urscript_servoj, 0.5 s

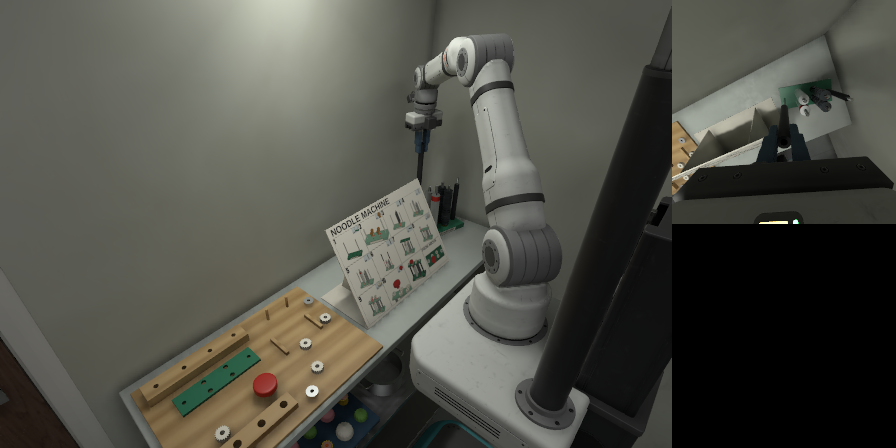R joints 39 36 75 0 68 -19, 548 -395 343, 1 0 -100, -35 -94 0, 16. Torso joints 597. Base. Camera -122 649 810, 62 -59 -53, -71 -71 -4
servoj([0.6825, 0.6341, 1.3105, 0.0066, 1.1892, -0.3308])
rq_move(218)
set_torso([0.597])
set_base([0.000, 0.000, 0.0000])

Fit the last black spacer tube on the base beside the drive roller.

servoj([0.6877, 0.6160, 1.3644, 0.0070, 1.1534, -0.3362])
rq_move(255)
